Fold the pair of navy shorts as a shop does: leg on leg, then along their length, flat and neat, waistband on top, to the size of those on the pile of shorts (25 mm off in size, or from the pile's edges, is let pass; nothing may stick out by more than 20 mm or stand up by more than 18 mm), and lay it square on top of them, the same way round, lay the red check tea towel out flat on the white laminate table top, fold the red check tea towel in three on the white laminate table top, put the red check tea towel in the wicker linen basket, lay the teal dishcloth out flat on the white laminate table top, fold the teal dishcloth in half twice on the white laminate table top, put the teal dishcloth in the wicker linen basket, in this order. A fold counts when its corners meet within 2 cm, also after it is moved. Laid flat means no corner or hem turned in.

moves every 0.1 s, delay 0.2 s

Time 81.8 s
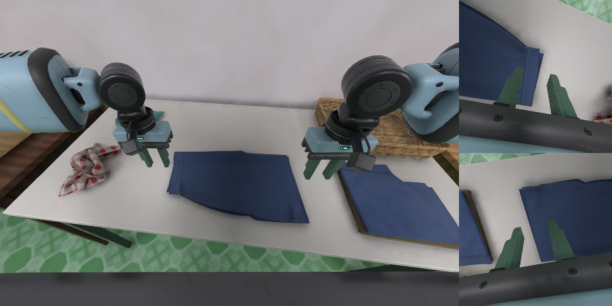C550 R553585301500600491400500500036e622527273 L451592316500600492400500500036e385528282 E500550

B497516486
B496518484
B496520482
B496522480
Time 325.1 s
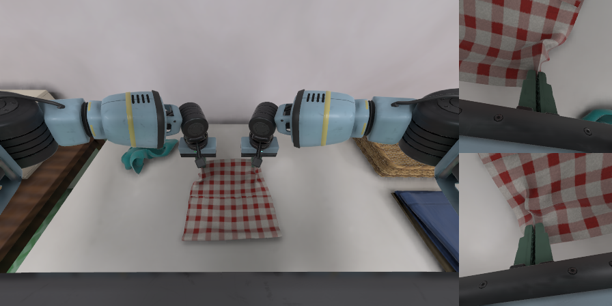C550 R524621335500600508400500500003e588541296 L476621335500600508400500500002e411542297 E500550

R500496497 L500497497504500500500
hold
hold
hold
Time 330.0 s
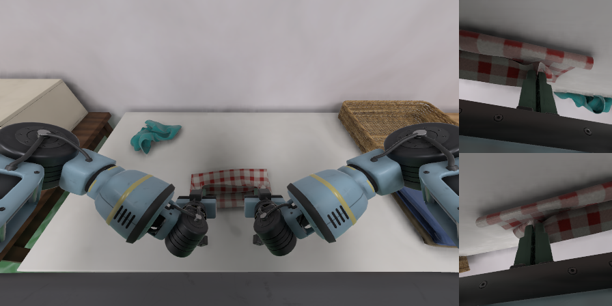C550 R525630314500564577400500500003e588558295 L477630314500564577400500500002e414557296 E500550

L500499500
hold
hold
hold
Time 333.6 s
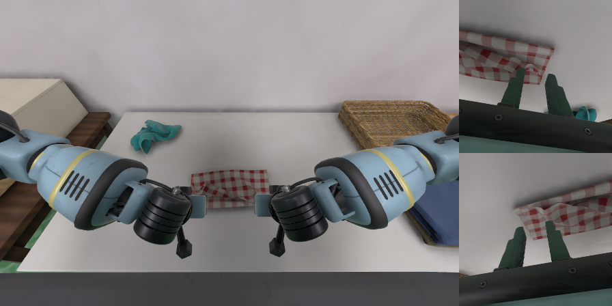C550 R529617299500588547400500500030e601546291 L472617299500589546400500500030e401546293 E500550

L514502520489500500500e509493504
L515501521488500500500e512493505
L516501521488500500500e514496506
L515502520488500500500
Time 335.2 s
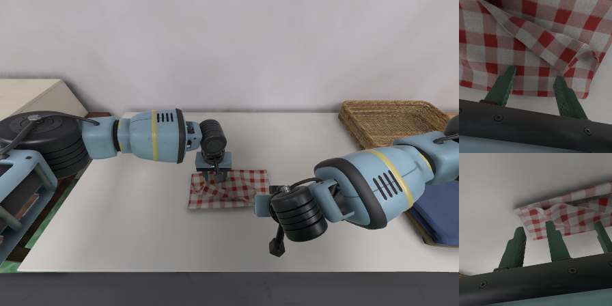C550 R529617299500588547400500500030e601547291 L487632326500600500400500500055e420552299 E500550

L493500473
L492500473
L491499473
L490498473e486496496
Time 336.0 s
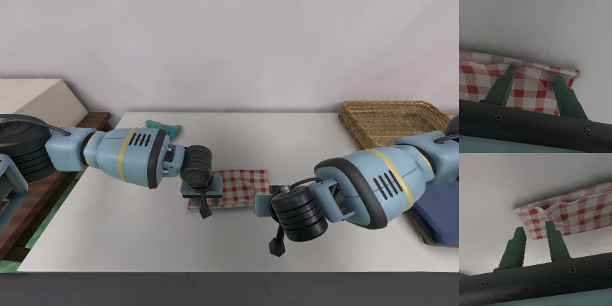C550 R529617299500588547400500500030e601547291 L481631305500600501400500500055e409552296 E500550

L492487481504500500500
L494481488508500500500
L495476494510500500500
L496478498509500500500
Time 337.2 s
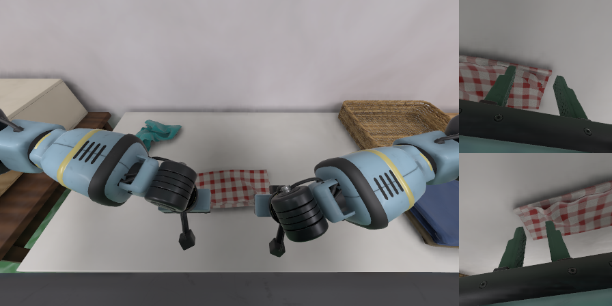C550 R529617299500589546400500500030e601546291 L475618293500599517400500500053e401543293 E500550

R507505507488500500500 L494506517496500500500
R507505508488500500500e509492495 L493507519496500500500
R506505508488500500500 L493506520496500500500
R507505508488500500500 L493506519496500500500
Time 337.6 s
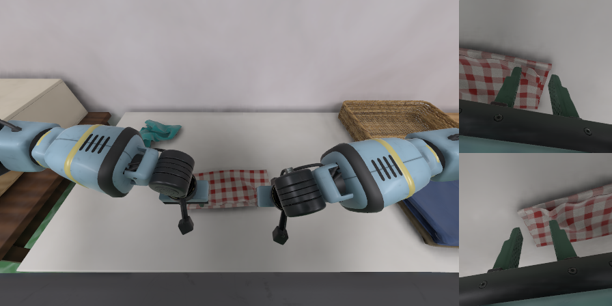C550 R532619302500594533400500500040e605545289 L472620300500599512400500500040e399544292 E500550

R507506508488500500500 L494507519495500500500
R507505508488500500500 L494506519495500500500
R507505507488500500500 L494506519496500500500
R507505507488500500500 L493507518497500500500
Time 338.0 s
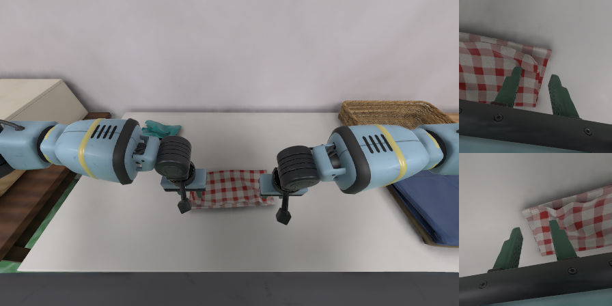C550 R535621305500599516400500500040e607544287 L470623308500600505400500500040e398546292 E500550

R506506506490500500500 L494509515497500500500e502502501
R503509503494500500500 L496514508e502504501
R501513500 L498519500e503507501
R501515499 L497518492e500509499
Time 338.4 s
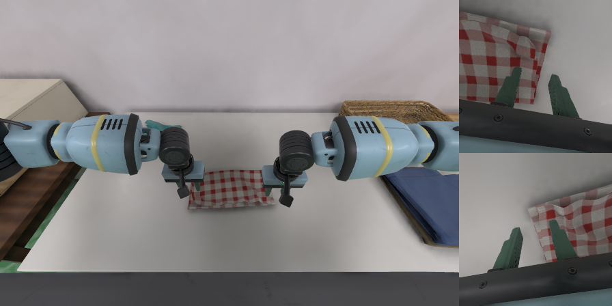C550 R537624308500600501400500500040e608545287 L467627315500600500400500500040e398547292 E500550

R501515500 L496512487500500500500
R500515500 L494507483
R500514499e498504501 L493503482
R501513499 L495504486
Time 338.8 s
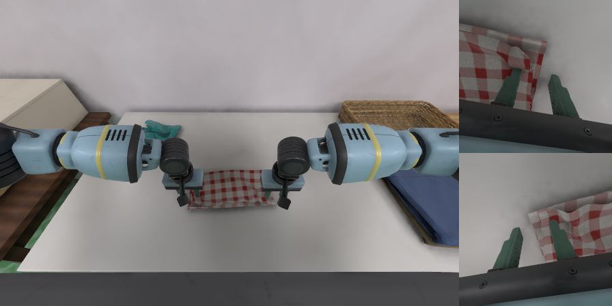C550 R538630308500600500400500500040e607548287 L466633311500600500400500500040e398550291 E500550

R500511500 L497505492
R500507500 L499504496
hold
hold
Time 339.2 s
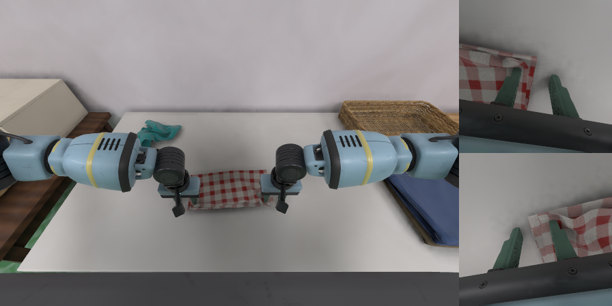C550 R538635308500600500400500500040e606550288 L464635306500600500400500500041e395551289 E500550

hold
R504501500 L497502500
R507501500 L495502500
R509501499 L495502500
R509501499 L495502500
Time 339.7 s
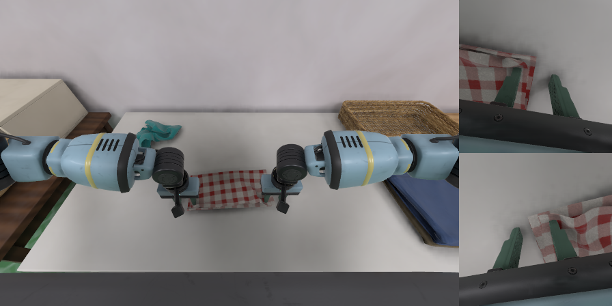C550 R539635308500600500400500500040e606550287 L463635306501600500400501500041e394551289 E500550

L496502500
hold
hold
L498500497
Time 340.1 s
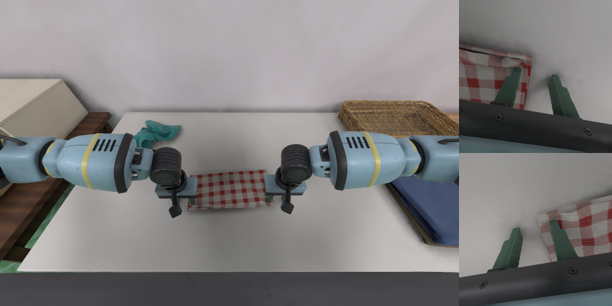C550 R541635308499600500400499500040e609550286 L462635306501600500400501500041e393551288 E500550

L498498494
L498499492
L499500491
L500503492
L500504494
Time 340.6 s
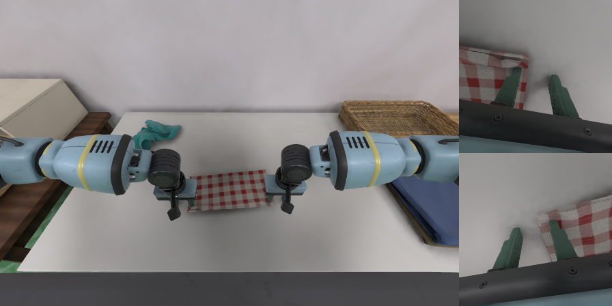C550 R541635308499600500400499500040e609550286 L462634304500600500400500500040e392551288 E500550

L500504496
L499504498
hold
hold
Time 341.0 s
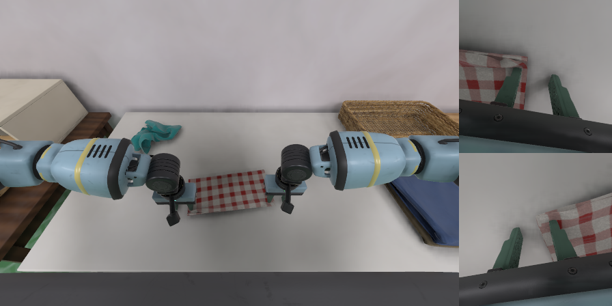C550 R541635308499600500400499500040e609550286 L462635302500600500400500500040e391552287 E500550

R501499500 L499499499
R501497500 L499494499
R501494500 L500488500
R501491500 L502484500e501488502
R500490500 L508487499500498500500
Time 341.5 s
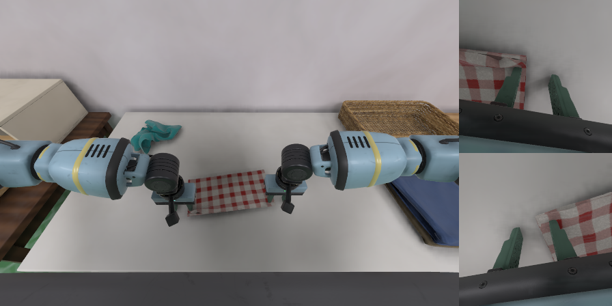C550 R541634307500600500400500500040e609550286 L461634301500600500400500500040e391551287 E500550

R499492500 L515494498500496500500
R499494500 L519499497500495500500
R499494500 L520500497500495500500
R499494500 L519501498500496500500
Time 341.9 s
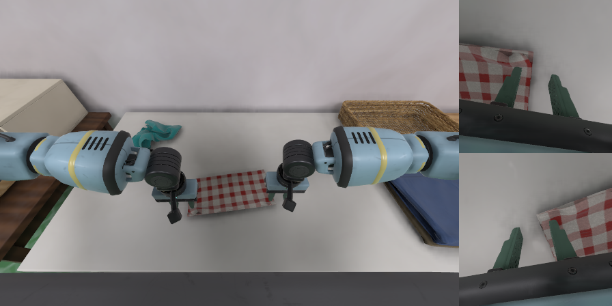C550 R541631308500600500400500500040e610548286 L465629301500600500400500497040e393548289 E500550

R498493500 L518503498500496500500
R496493500 L511510497
R494493500 L504515496
R494495500 L500515497
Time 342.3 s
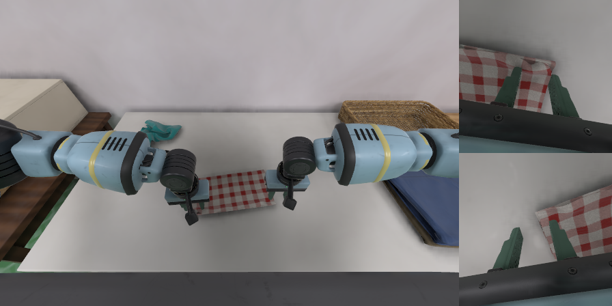C550 R541628307500600500400500500040e610547286 L473629300500600500400500490040e400550293 E500550

R496496500 L500511498
R498498500 L500506499e502500501
hold
hold
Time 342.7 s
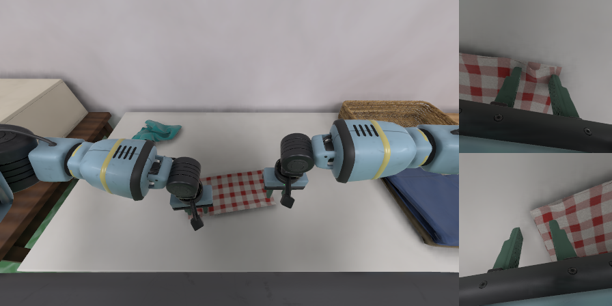C550 R539626308500600500400500500040e608546287 L474635298500600500401500490041e402554293 E500550

R500498500500500500505 L500495500500500500505
R500496500e501493500 L500486500
R499494499500497500500 L500479500500503500500
R497493498500493500500 L501477499500507500500
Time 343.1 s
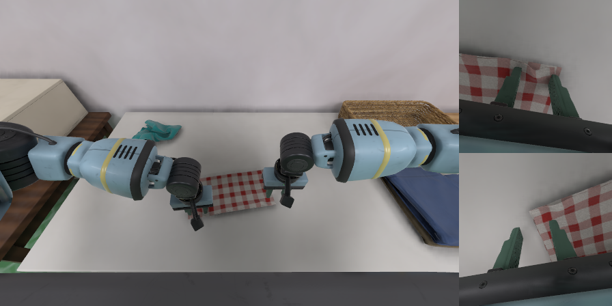C550 R538625307500600500400500500040e608546287 L474634298500600500401500489042e402553293 E500550

R496495498500488500500 L501484500500511500500
R497498499500484500500 L501492500499515500500
R497499499500482500500 L501497500499517500500
R496499498500481500500 L501498500500518500500
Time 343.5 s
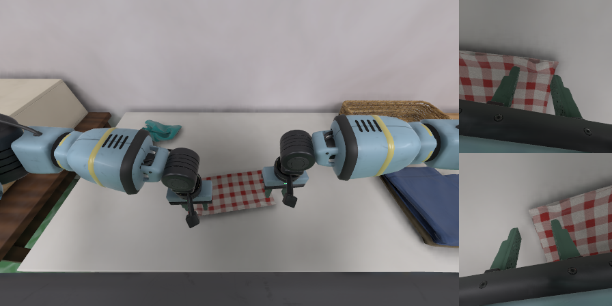C550 R537623307500600500401500490045e608543287 L474626298500600501400500499045e401548293 E500550

R495498498500481500500 L501497500500518500500
R495498498500482500500 L501497500500518500500e504492502
R495499498500482499500 L501497500500517500500
R496499498500482499500e495496503 L501497500500517500500
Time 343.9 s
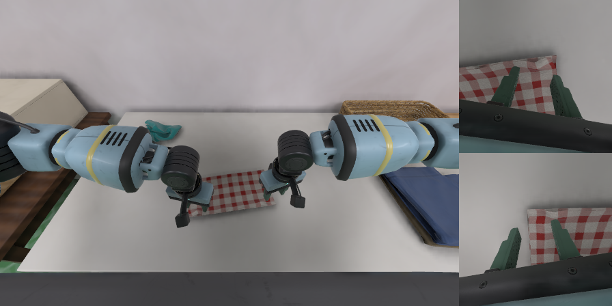C550 R536622306500600500407500463045e607543288 L475624298500600500403500525045e401547293 E500550

R495498498500482500500e494495503 L501497500500518500500
R495498498500481500500e497496502 L501497500500518501500
R496500497499481500500e497498502 L501498500499517501500
R496499498499482500500 L502498500499517500500
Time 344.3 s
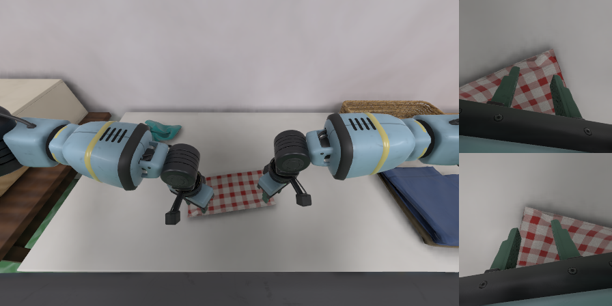C550 R534621305500600500421500439045e605542289 L475623298500600500413500550045e402544294 E500550

R495499498500482500500 L502498500500517500500
R495498498500482500500 L501497500500518500500
R495498498500482500500 L501497500500518500500
R495499498500482500500 L501497500500517500500
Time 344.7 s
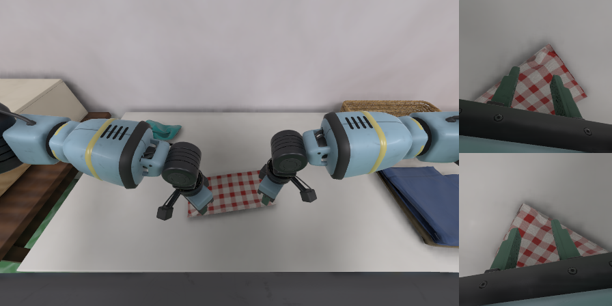C550 R532621305500600500438500421045e603541290 L476622298500600500427500568045e403543294 E500550

R495499497500481500500 L501498500500517500500
R496499497500481500500 L501498500500517500500
R496498498500482500500e495495502 L502498500500518500500
R495498498500482500500e493493503 L502498500500518500500
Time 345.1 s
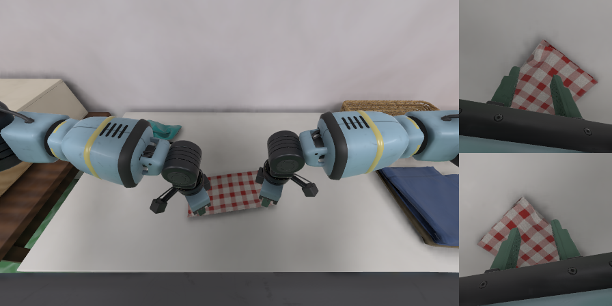C550 R529620303500600500466500406045e601541291 L476621298500600500450500587045e403542294 E500550

R495498498500482500500e496497502 L501498500500517500500
R496499498500482500500e495499502 L500498500499516501500
R496499499500485500500e495498502 L501497501500514501500
R497500499500490500500e498501501 L501499500500510500500
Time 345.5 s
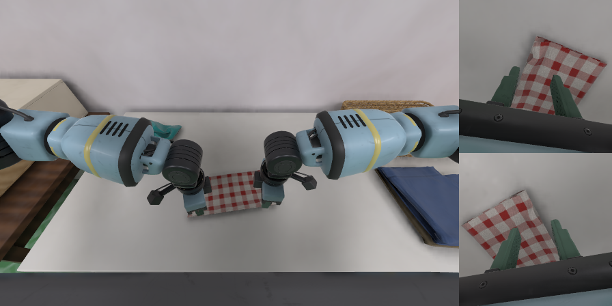C550 R528619302500600500493500400045e599539292 L477620298500600500475500597045e404541295 E500550

R499499499500495500500 L500499500500505500500
L500500500
R500500500
hold
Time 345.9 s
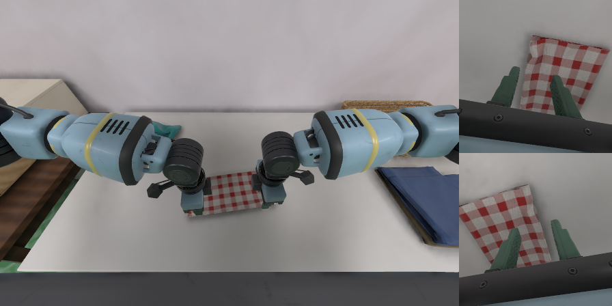C550 R526619302500600500509500400045e598539292 L477619298500600500491500600045e405540295 E500550

R500501500500500500495 L500501500500500500495
R500506500501500500500 L502505500501500500500
R500512500502500500500 L504511500502500500500
R500518500503499500500 L506518499503499500500
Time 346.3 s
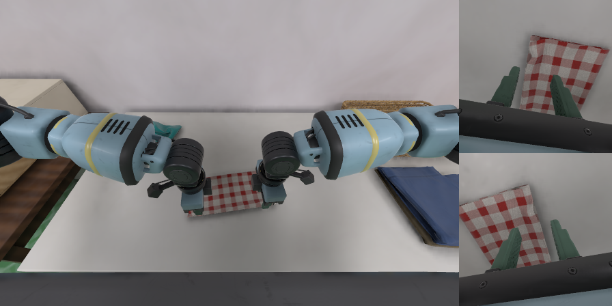C550 R526619302500600500509500400040e598539292 L477619298500600500491500600045e405540295 E500550

R500523501504499500500 L507523499504499500500e511511504
R500526500504500501500 L507525500504500500500e512512504
R499525500504500501500 L506525500504500500500e511514503
R500521500 L503521500
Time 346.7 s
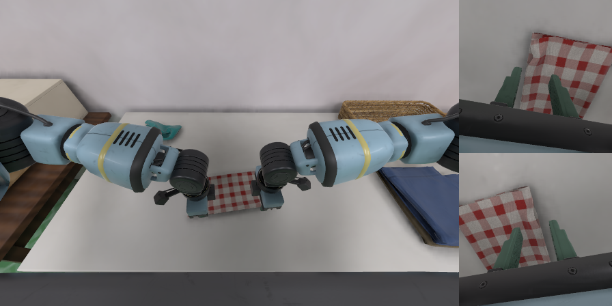C550 R526627302500600504510504401040e597543293 L479627298499600504490496599040e408544296 E500550

R500515500 L501514500
R500508500 L499508500
hold
hold
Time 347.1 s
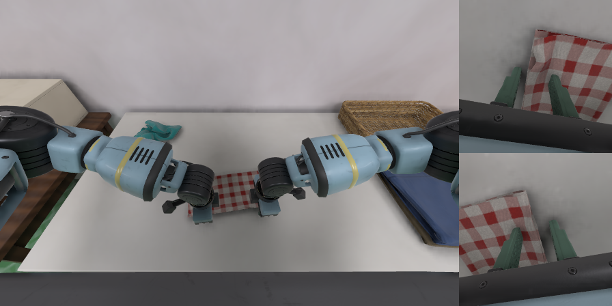C550 R526636302499600507510508401040e596549293 L481635298499600507490493599040e411549297 E500550

R500503501500500500495 L499504501500500501495
R500503502 L499503502
R500503504501500500495 L499503505501499500495
R499503506501500500495 L499503506502499500500
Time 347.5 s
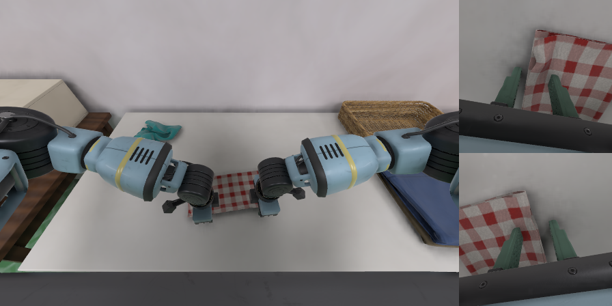C550 R526636302499600507510507401039e596549293 L481635298499600507490493599036e411549297 E500550

R499503507502500500500 L499503506502500500495
R499502507503500500495 L499503507503500501500
R499502508504501500500 L498503508503499501495
R500503506503501501495 L498503509504499501500
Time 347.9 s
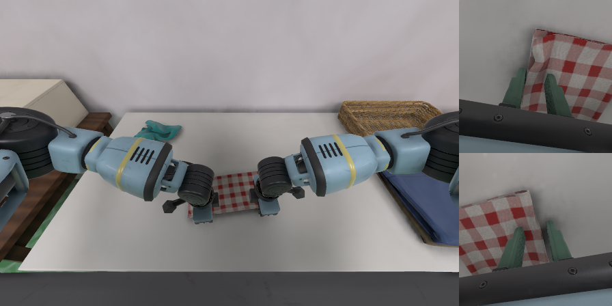C550 R526636303499600506511506401032e596549294 L481635298500600507490493599028e411549298 E500550

R500503506503500501500 L498503509504499501495
R500503505503500500495 L498503508504500501500
R500503506504501500500 L498503508505500501495
R500503506505501501495 L498503509506499501500
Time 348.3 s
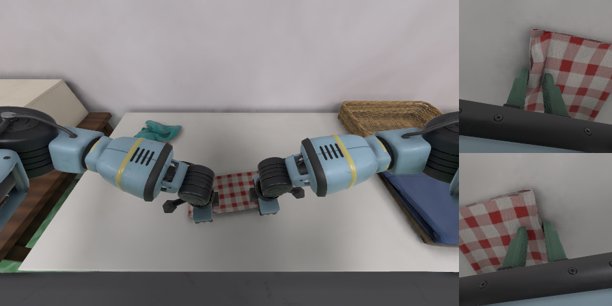C550 R526636304499600510511510401024e596549294 L481635299499600510490490599022e412549298 E500550

R499503507506500501500e499499501 L499503508506499501495
R499503506506500500495 L499503509507499501500
R499503506506500500500 L499503506506500500495
R500503505504500501497
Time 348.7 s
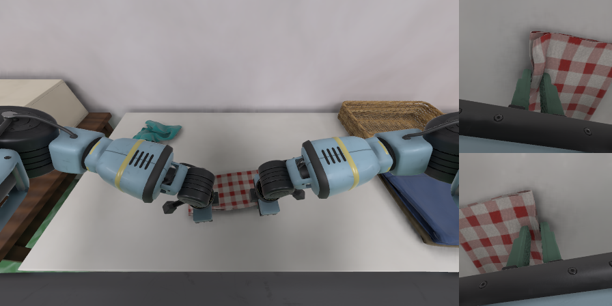C550 R526635305498599516510516402016e596548294 L481635301498599516490484598015e412549298 E500550

L499503504502500501497
R500503503501501500497
L499504505502499501497
R500503503501500500497 L499504505501499500505
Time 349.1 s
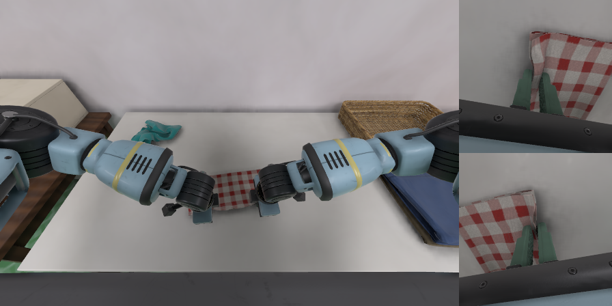C550 R526635306497598520511520403009e597548293 L481635301498598520490480597012e412549298 E500550

hold
hold
L499503505502500501492
hold
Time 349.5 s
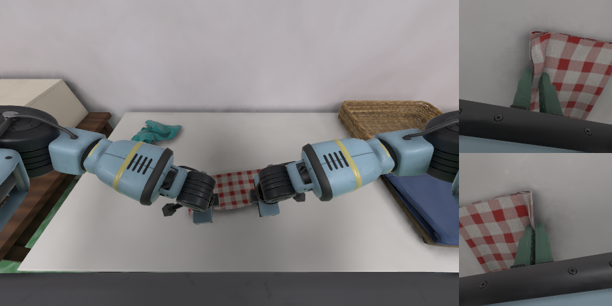C550 R526635306498598521510521403003e596548294 L481635301498598520490480597012e412549298 E500550

L499502504501499500496
hold
L500502503501500500496
hold
